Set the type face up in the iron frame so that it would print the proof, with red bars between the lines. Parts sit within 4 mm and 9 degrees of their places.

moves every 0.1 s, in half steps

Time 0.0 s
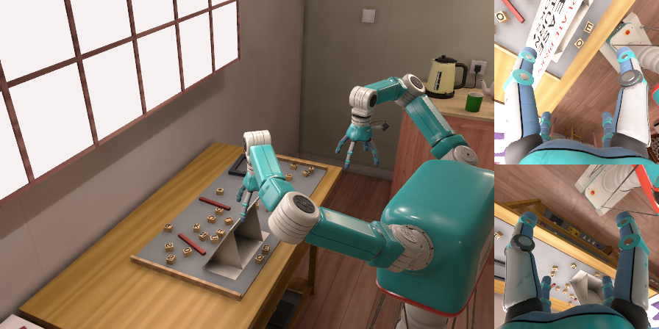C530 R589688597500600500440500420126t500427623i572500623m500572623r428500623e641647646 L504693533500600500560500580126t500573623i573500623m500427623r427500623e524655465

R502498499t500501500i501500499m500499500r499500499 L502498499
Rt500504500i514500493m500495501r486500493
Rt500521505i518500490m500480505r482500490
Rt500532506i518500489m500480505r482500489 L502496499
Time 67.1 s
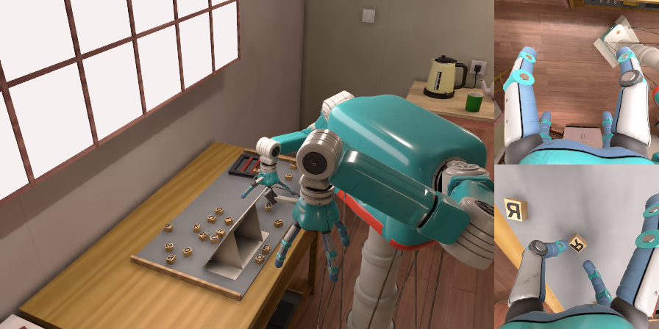C530 R514742616500600500489500599033t500477623i596500608m500523623r404500608e568697664 L530642422500600500460500592126t500573623i573500623m500427623r427500623e594618404

hold
R501504502500498500500
R500514503
R500524503500496500500
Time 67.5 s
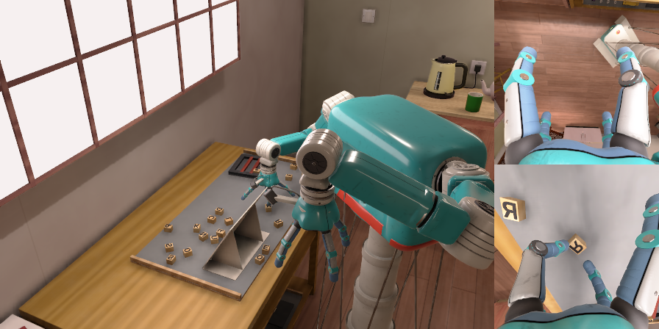C530 R514745617500600500488500599033t500477623i596500608m500523623r404500608e569697664 L530642422500600500460500592126t500573623i573500623m500427623r427500623e594618404

R500530503500496500500
R501526502
R501520502
R501512502
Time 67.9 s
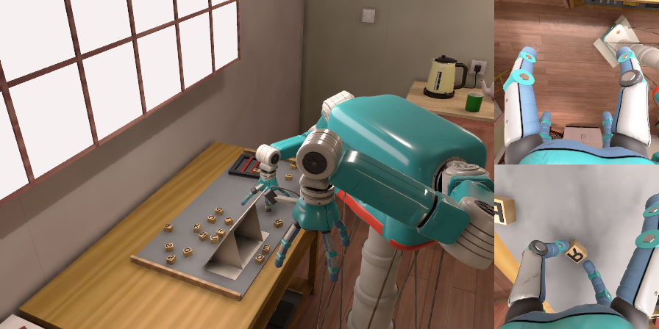C530 R514750617500600500486500599033t500477623i596500608m500523623r404500608e570698663 L530642422500600500460500592126t500573623i573500623m500427623r427500623e594618404

R501506502
R500502500
hold
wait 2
Rt500505500m500493500
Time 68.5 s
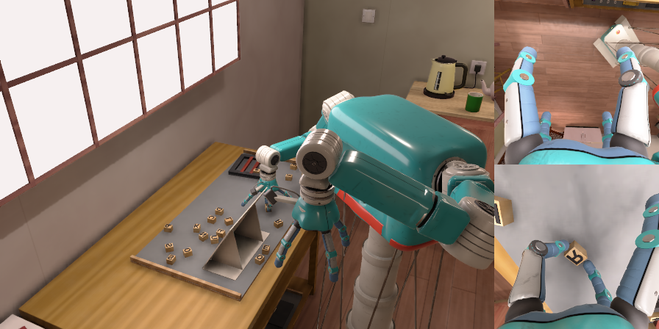C530 R514751617500600500486500599033t500477623i596500608m500523623r404500608e570699663 L530642422500600500460500592126t500573623i573500623m500427623r427500623e594618404

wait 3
Rt500503499m500496499
Rm500494498
Rt500505498m500493498
Rm500492497
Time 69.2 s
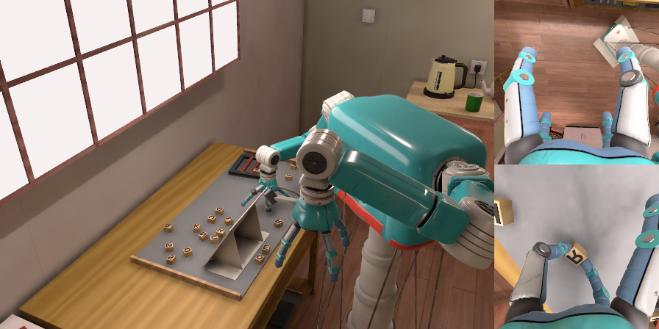C530 R514751617500600500486500599023t500481624i596500608m500517624r404500608e570699663 L530642422500600500460500592126t500573623i573500623m500427623r427500623e594618404

Rt500506497m500492497
Rm500491496
hold
hold
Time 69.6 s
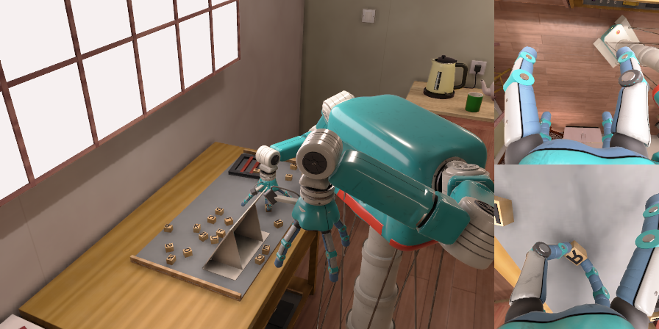C530 R514751617500600500486500599023t500481623i596500608m500517624r404500608e570699663 L530642422500600500460500592126t500573623i573500623m500427623r427500623e594618404

R503490500
R501480502
R500464503500498500500
R500452510499496498500
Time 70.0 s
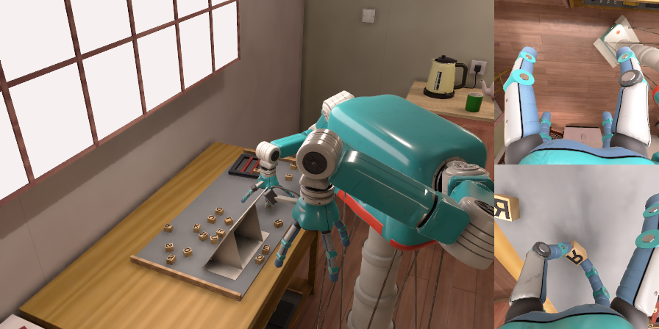C530 R514746617500600500485500599023t500481623i596500608m500517624r404500608e569698664 L530642422500600500460500592126t500573623i573500623m500427623r427500623e594618404

R496460535499488498500
R492478565499478498500
R488490597498468497500
R484494619498460497500
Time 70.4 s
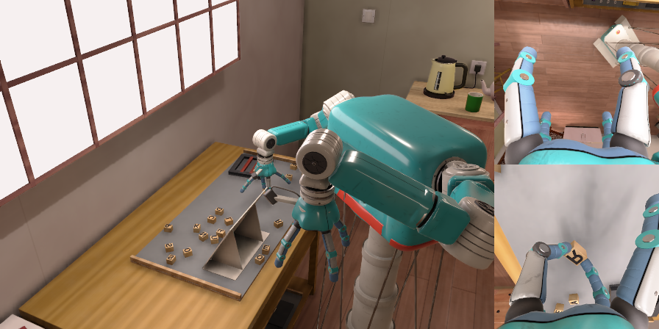C530 R512741634503600499467502594023t500481623i596500608m500517624r404500608e572688671 L530642422500600501460500592126t500573623i573500623m500427623r427500623e594618404

R483496628498456497500
R481498629498456497500
R481498629498456497500
R483498628498456497500
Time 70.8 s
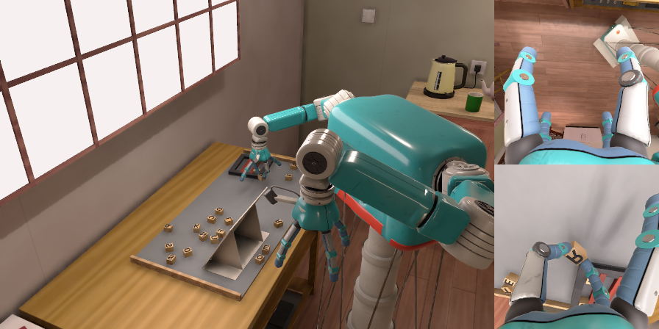C530 R508741662506600498438505578023t500481623i596500608m500517624r404500608e574675677 L530642422500600501460500592126t500573623i573500623m500427623r427500623e594618404

R483498628498456497500
R483496628496456498500
R483498628496456498500
R485498626495456496500
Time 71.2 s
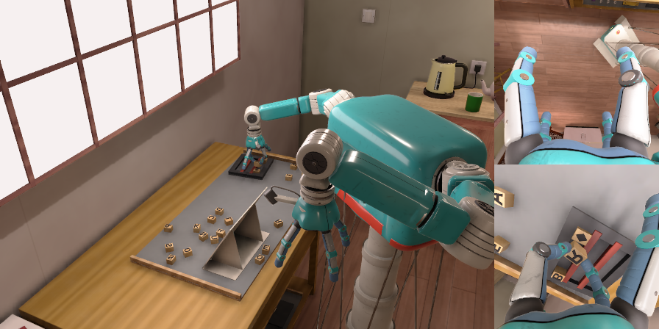C530 R504741690509600497416509554023t500481623i596500608m500517624r404500608e569670679 L530642422500600501460500592126t500573623i573500623m500427623r427500623e594618404

R486498618495458496500
R486498604496464498500
R491500570499476498500
R498498536500486500500
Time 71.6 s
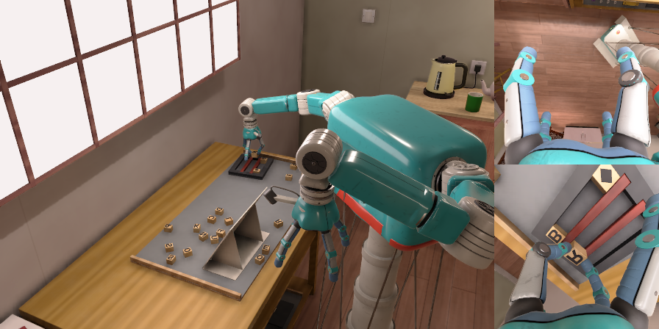C530 R501741709512599496407513534023t500481623i596500608m500517624r404500608e557669678 L530642422500600500460500592126t500573623i573500623m500427623r427500623e594618404

R502498516
hold
hold
hold
R500502500
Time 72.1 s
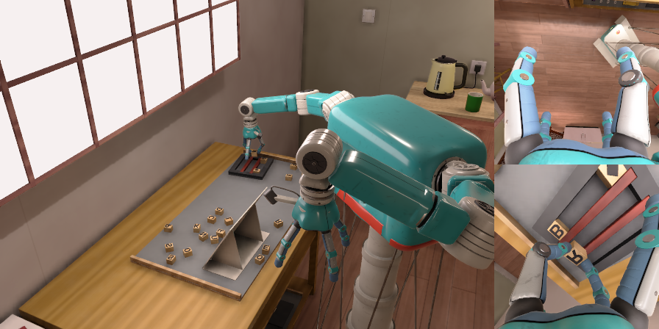C530 R501741710512599496406512532023t500481623i596500608m500517624r404500608e556669677 L530642422500600500460500592126t500573623i573500623m500427623r427500623e594618404

R501504502500498500500
R500506503
R498506501501498502500
R500510500
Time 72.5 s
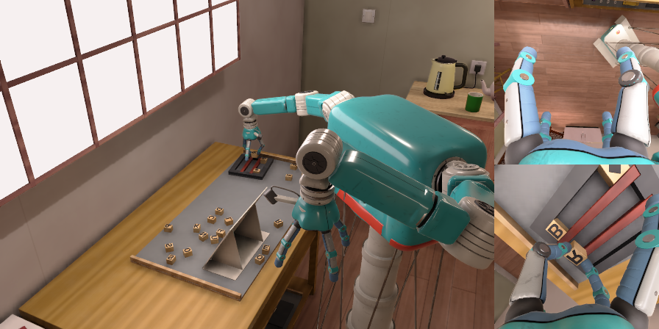C530 R501743711511599497406512531023t500481623i596500608m500517624r404500608e555670677 L530642422500600500460500592126t500573623i573500623m500427623r427500623e594618404

R501514502
R500514500
R500512500
R500506500
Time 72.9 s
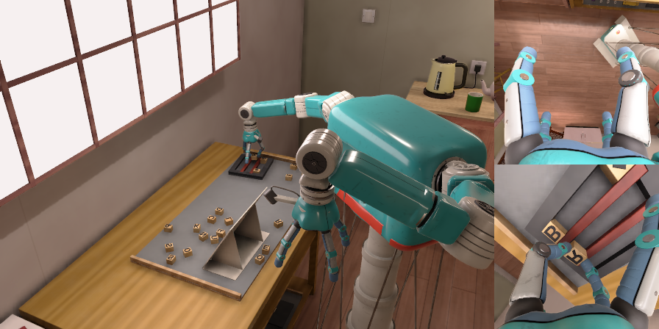C530 R501746711511599497406512531023t500481623i596500608m500517624r404500608e554672676 L530642422500600500460500592126t500573623i573500623m500427623r427500623e594618404

R498502501
R501502502501500504500
R504504502503500508500
R507502503503500510500
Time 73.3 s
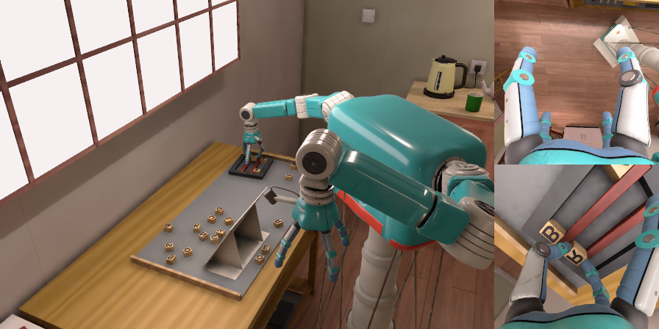C530 R501747711508600498405509531023t500481623i596500608m500517623r404500608e556673676 L530642422500600500460500592126t500573623i573500623m500427623r427500623e594618404

R507500503504500512500
R506500501504500512500
R504500499503500508500
R502498499501500504500
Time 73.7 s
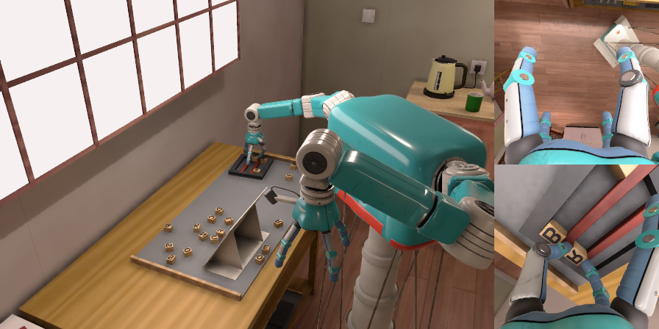C530 R502748711501600500405500531023t500481623i596500608m500517623r404500608e562673677 L530642422500600500460500592126t500573623i573500623m500427623r427500623e594618404

R500498500
hold
hold
Rt500496500m500506500
Rt500493500m500509500
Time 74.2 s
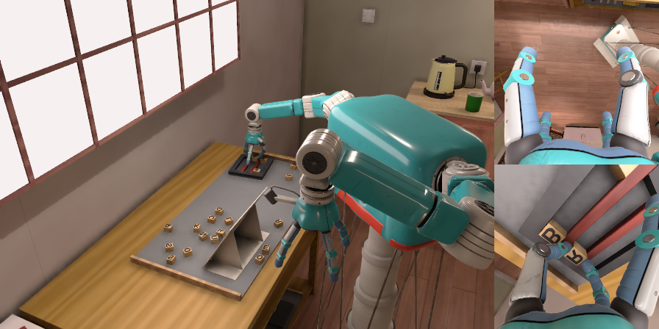C530 R502748711500600500405500531024t500480623i596500608m500518623r404500608e562673677 L530642422500600500460500592126t500573623i573500623m500427623r427500623e594618404

Rt500491500m500508499
Rt500496500m500506500
Rt500501500m500501500
Rt500505500m500498500
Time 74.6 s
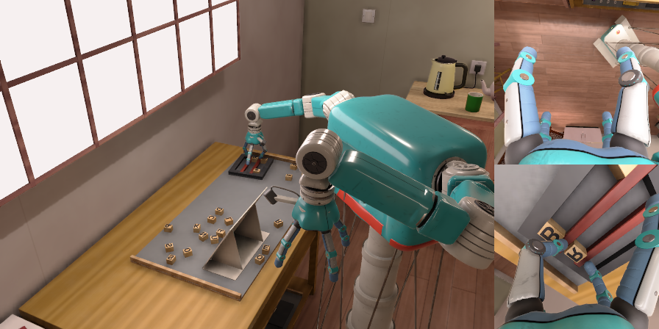C530 R501748711500600500405500531038t500475623i596500608m500525623r404500608e562673677 L530642422500600500460500592126t500573623i573500623m500427623r427500623e594618404

hold
Rt500502500m500498500
Rt500499500
hold
hold
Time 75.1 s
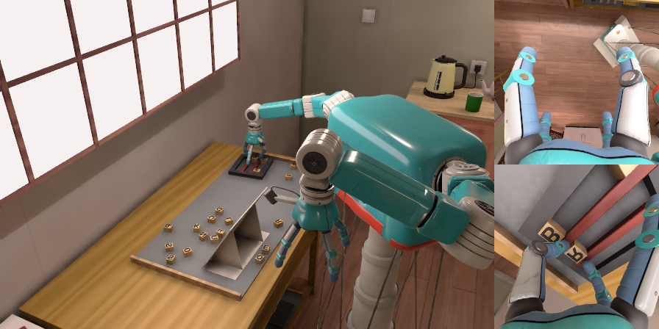C530 R501748711500600500405500531032t500477623i596500608m500523623r404500608e562673677 L530642422500600500460500592126t500573623i573500623m500427623r427500623e594618404

R500490500
R499482498
R497482490500498500500
R494486477500494500500
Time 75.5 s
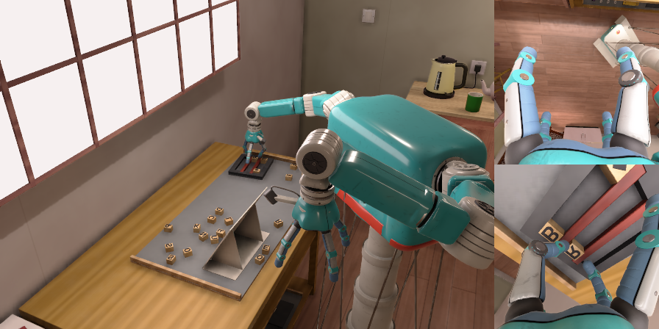C530 R501745710500600500405500530032t500477623i596500608m500523623r404500608e563671678 L530642422500600500460500592126t500573623i573500623m500427623r427500623e594618404

R482490447499486498500
R470492413498480497500
R464492391497474495500
R460490381495470496500
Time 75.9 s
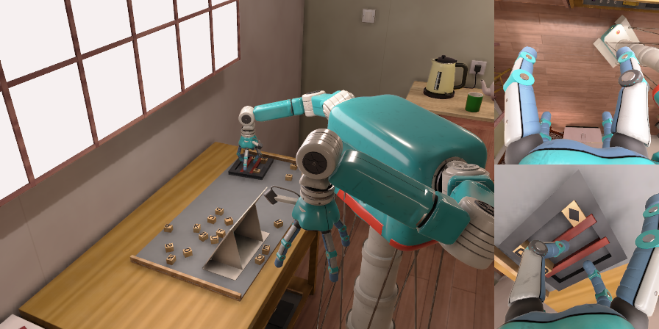C530 R494744689502600499401503513032t500477623i596500608m500523623r404500608e563671678 L530642422500600500460500592126t500573623i573500623m500427623r427500623e594618404

R459490377492470496500e465502493
R458492380492470496500
R457492378495470496500
R459490377495470496500
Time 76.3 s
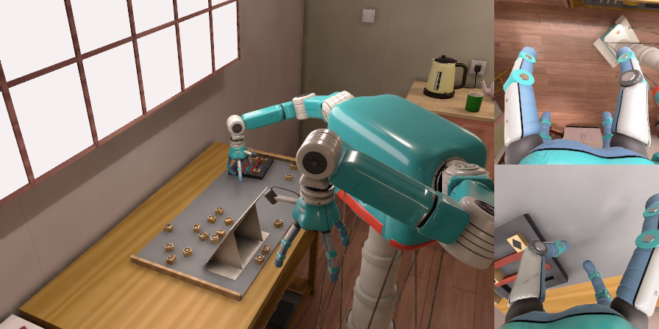C530 R485742662506600496401506490032t500477623i596500608m500523623r404500608e553673675 L530642422500600500460500592126t500573623i573500623m500427623r427500623e594618404

R459490377493470497500
R460492379492470499500
R460492379492470499500
R457490378493470497500
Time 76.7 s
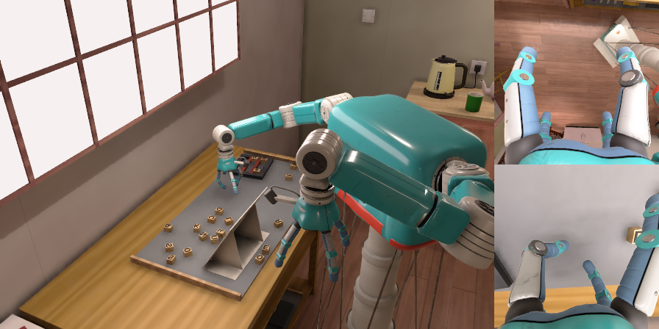C530 R476741635509599492406506467032t500477623i596500608m500523623r404500608e539678668 L530642422500600500460500592126t500573623i573500623m500427623r427500623e594618404

R457490378493472497500
R460490379492472499500
R460490379492470499500
R459490377490470500500
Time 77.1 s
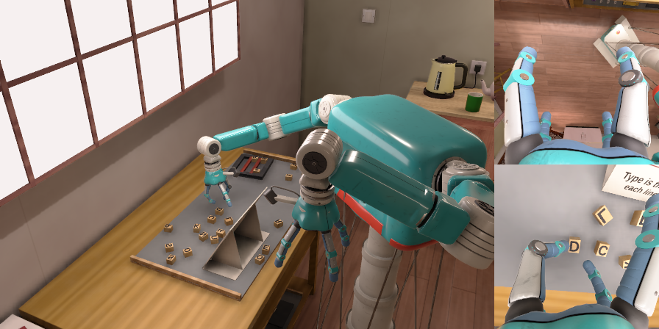C530 R466739608513599489416506446032t500477623i596500608m500523623r404500608e524684653 L530642422500600500460500592126t500573623i573500623m500427623r427500623e594618404

R459490377490470500500
R460490379492470499500
R463490386493474500500
R467492403493478500500
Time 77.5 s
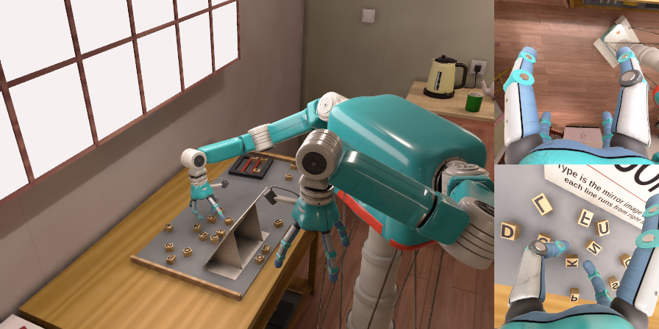C530 R458738582517598487429502430032t500477623i596500608m500523623r404500608e510686633 L530642422500600500460500592126t500573623i573500623m500427623r427500623e594618404

R479494436494484502500
R491496467496492501500
R498496487
hold
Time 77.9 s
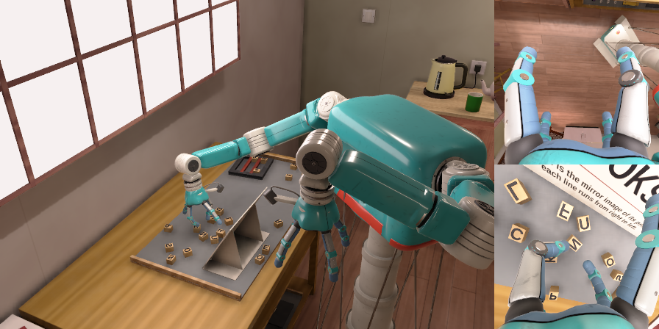C530 R455737575517597485433501426032t500477623i596500608m500523623r404500608e505686625 L530642422500600500460500592126t500573623i573500623m500427623r427500623e594618404

R501498502
hold
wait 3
R502496503
hold
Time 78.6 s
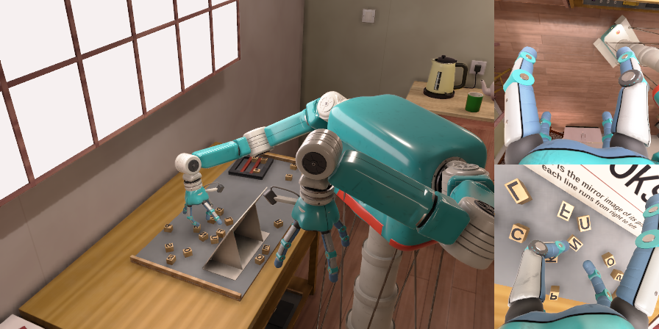C530 R455737575517597485433501426032t500477623i596500608m500523623r404500608e506686625 L530642422500600501460500592126t500573623i573500623m500427623r427500623e594618404

hold
hold
R502502499
R502510499501498502500
R500526497
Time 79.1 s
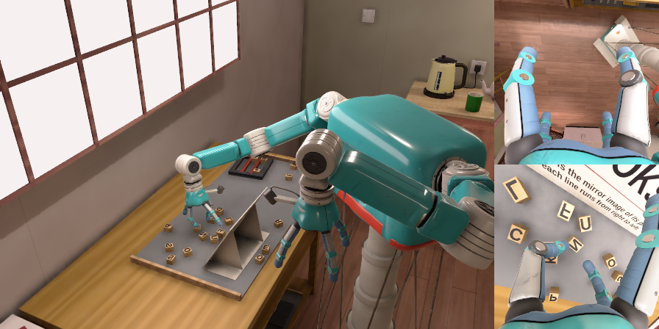C530 R455739575517598486433500425032t500477623i596500608m500523623r404500608e506686625 L530642422500600501460500592126t500573623i573500623m500427623r427500623e594618404

R502540496500498500500
R502542496500498500500
R500536497
R500526497
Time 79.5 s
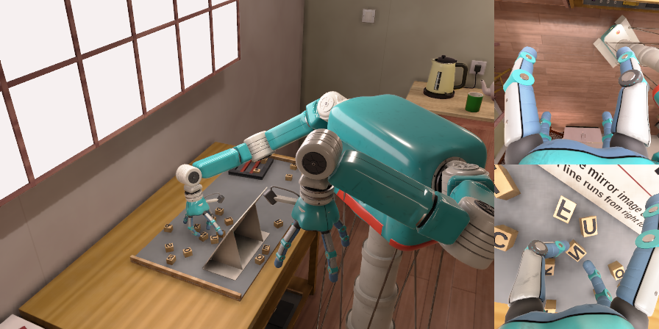C530 R455748574517597486434501425032t500477623i596500608m500523623r404500608e507689622 L530642422500600501460500592126t500573623i573500623m500427623r427500623e594618404

R502518499
R502510499
R502506499
hold
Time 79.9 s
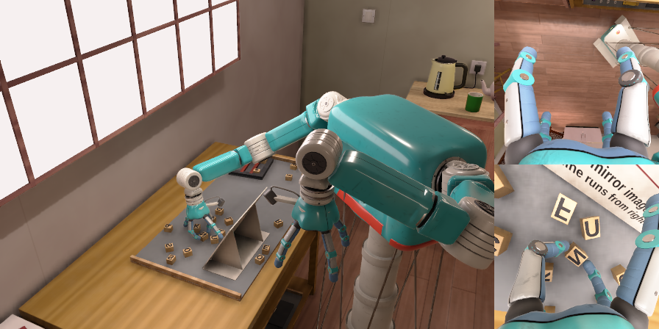C530 R455751574517598486434501425032t500477623i596500608m500523623r404500608e507690620 L530642422500600501460500592126t500573623i573500623m500427623r427500623e594618404

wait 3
Rt500505500m500494500
hold
hold
Rm500497500
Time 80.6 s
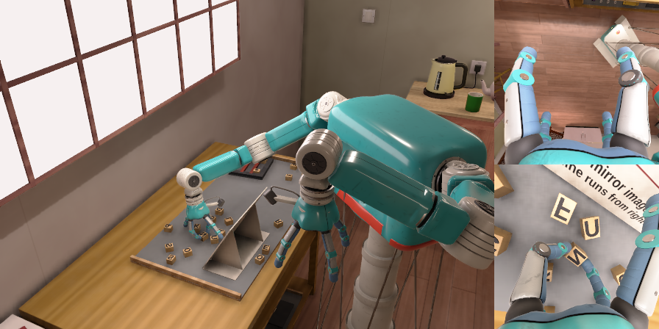C530 R455751574517598486434500425024t500481623i596500608m500519624r404500608e507690620 L530642422500600501460500592126t500573623i573500623m500427623r427500623e594618404

Rt500502500m500495499
Rm500493499
Rt500503500m500491498
Rt500504499m500490497
Rt500505498m500491496
Rt500506497m500491495
hold
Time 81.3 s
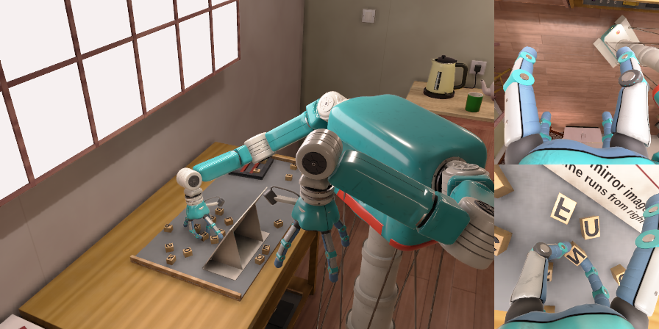C530 R455751574517598486434500425022t500481624i596500608m500516624r404500608e507690620 L530642422500600501460500592126t500573623i573500623m500427623r427500623e594618404

hold
R501490502
R501480502
R502464503
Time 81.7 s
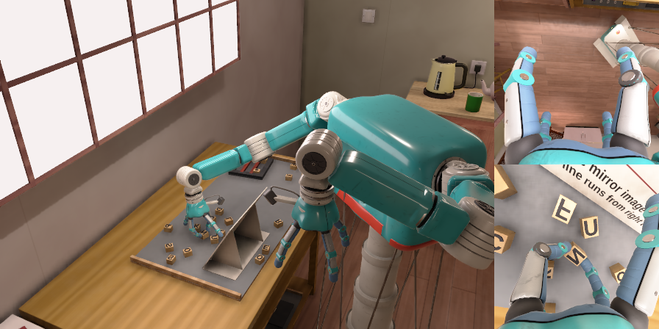C530 R455749574517598486434501425022t500481624i596500608m500516623r404500608e507690621 L530642422500600501460500592126t500573623i573500623m500427623r427500623e594618404

R503452508500502500500
R510458532500508500500
R522474558500516500500
R531488588502526499500
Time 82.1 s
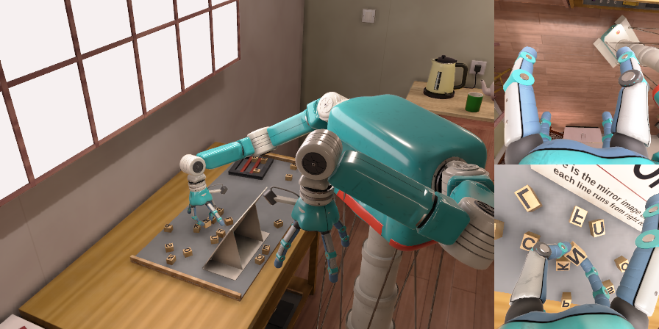C530 R458742583516598485428501431022t500481624i596500608m500516623r404500608e509688630 L530642422501600501460500592126t500573623i573500623m500427623r427500623e594618404

R537494611503534498500
R540496619502536496500
R540498619500536497500
R543498622502536499500
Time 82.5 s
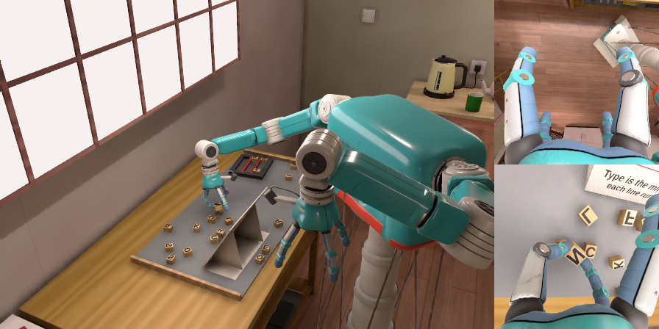C530 R467741609513598482412503453022t500481624i596500608m500516623r404500608e522687650 L530642422501600501460500592126t500573623i573500623m500427623r427500623e594618404

R543496622500536497500
R542496620502536496500
R540498619502536496500
R542498620500536497500
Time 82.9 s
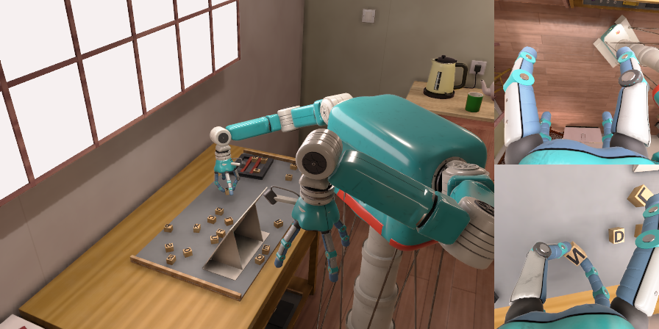C530 R475741632510597480403505476022t500481624i596500608m500516623r404500608e538681665 L530642422501600501460500592126t500573623i573500623m500427623r427500623e594618404

R543498622499536496500
R542498620501536494500
R540498619501536494500
R540498619499536496500
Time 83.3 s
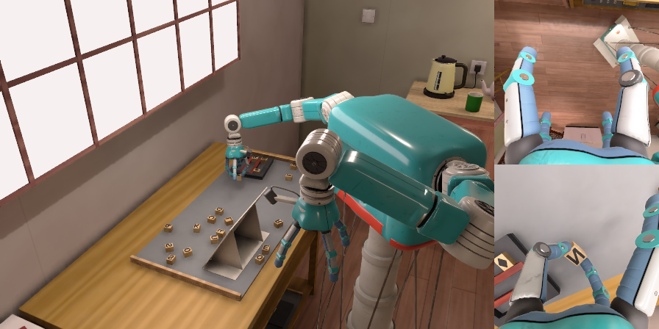C530 R485741662507597477401509507022t500481624i596500608m500516623r404500608e551676674 L530642422501600501460500592126t500573623i573500623m500427623r427500623e594618404

R542498617499534496500
R539498610499532496500
R533498594500528497500
R524498564500520497500
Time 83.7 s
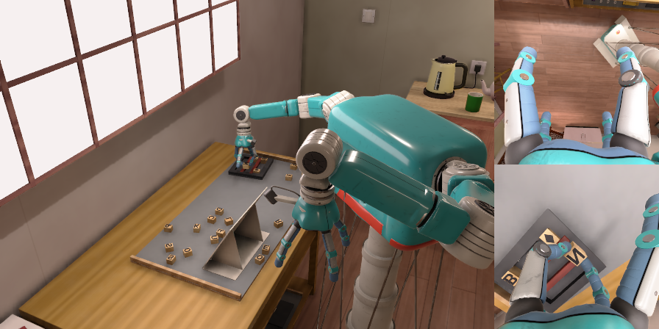C530 R492741684504597475405512530022t500481624i596500608m500516623r404500608e557673676 L530642422500600501460500592126t500573623i573500623m500427623r427500623e594618404

R513498532500510497500
R504498512
hold
hold
R502498499
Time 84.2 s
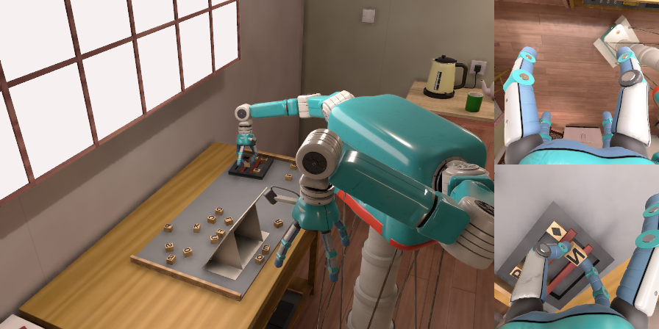C530 R493741687505597475406513532022t500481624i596500608m500516623r404500608e557672677 L530642422500600500460500592126t500573623i573500623m500427623r427500623e594618404

Rt500502499m500501500r505500504
Rr514500511
Rt500503498m500500499r517500511
Rt500504498m500497499r518500511
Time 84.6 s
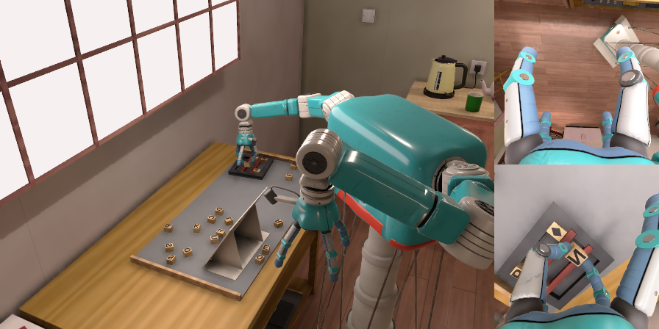C530 R493741687505597475406513532024t500482623i596500608m500519624r417500618e558672677 L530642422500600500460500592126t500573623i573500623m500427623r427500623e594618404

Rt500504498m500495498r519500509
Rm500492497r519500507
Rt500503500m500490497r520500506
Rm500488496r520500504
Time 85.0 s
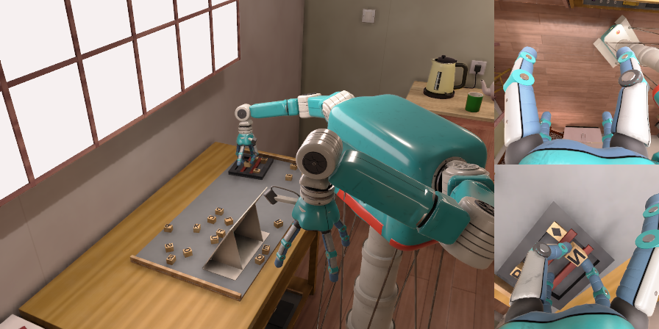C530 R493741687505597475406513532023t500481624i596500608m500517624r440500626e558672677 L530642422500600500460500592126t500573623i573500623m500427623r427500623e594618404

Rt500503500m500488495r520500502
Rt500505499m500489495r520500501
Rt500507497r520500499
hold
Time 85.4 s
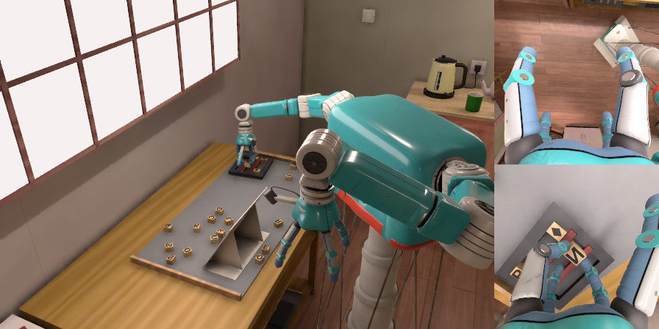C530 R493741687505597475406513532022t500480625i596500608m500515623r463500627e558672677 L530642422500600500460500592126t500573623i573500623m500427623r427500623e594618404

hold
hold
hold
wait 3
R498502501500498497500
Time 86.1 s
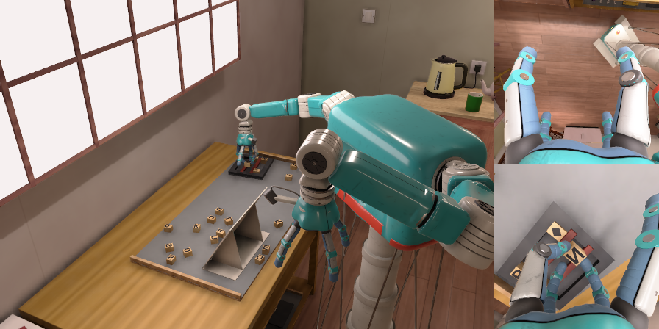C530 R493741687505597475406513532022t500480624i596500608m500515623r468500627e558672677 L530642422500600500460500592126t500573623i573500623m500427623r427500623e594618404

R497506502498498494500
R494506502497496492500
R494506502497496492500
R498510501
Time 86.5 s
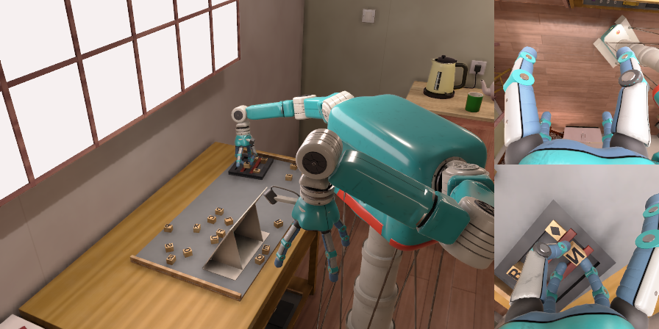C530 R492743687510596474406518529022t500480624i596500608m500515623r468500627e552674675 L530642422500600500460500592126t500573623i573500623m500427623r427500623e594618404

R500516500
R503516500
R501510502
R500506500
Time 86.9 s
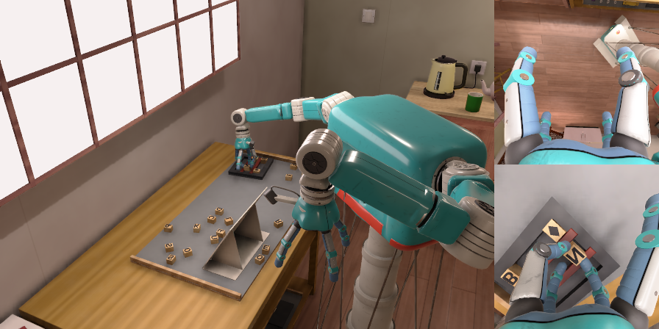C530 R492746687511596474406519529022t500480624i596500608m500515623r468500627e551675674 L530642422500600500460500592126t500573623i573500623m500427623r427500623e594618404

R499502498
R502502499502500503500
R503502498503500508500
R503502498503500510500
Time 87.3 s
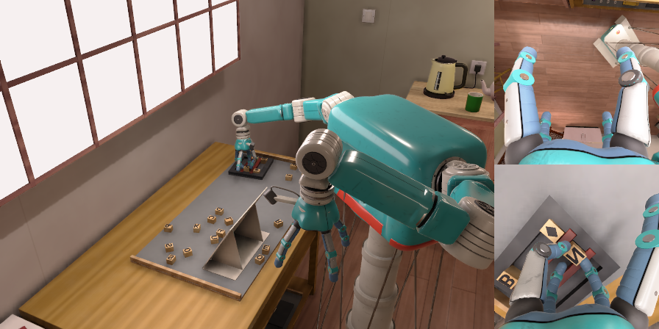C530 R492747687509596475406517529022t500480624i596500608m500515623r468500627e553676674 L530642422500600500460500592126t500573623i573500623m500427623r427500623e594618404

R503500498504500512500
R504500499504500512500
R503498500503500510500
R503498500
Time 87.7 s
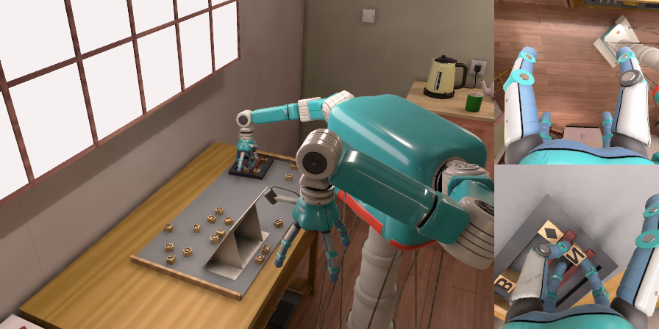C530 R493748686500597477405507529022t500480624i596500608m500515623r468500627e559676675 L530642422500600500460500592126t500573623i573500623m500427623r427500623e594618404

hold
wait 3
R500498500
R499500498
hold
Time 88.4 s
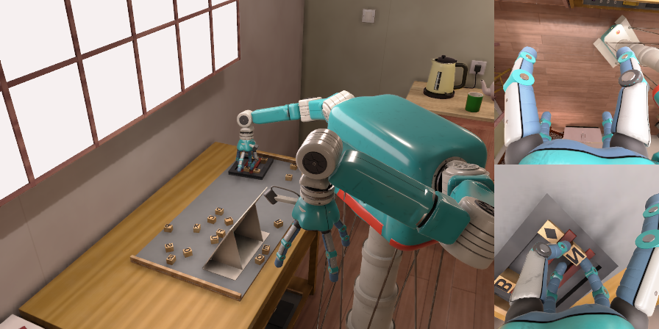C530 R492748686499597477405506529022t500480624i596500608m500515623r468500627e559676675 L530642422500600500460500592126t500573623i573500623m500427623r427500623e594618404

R502498499
hold
hold
Rt500492500m500508499r508500497
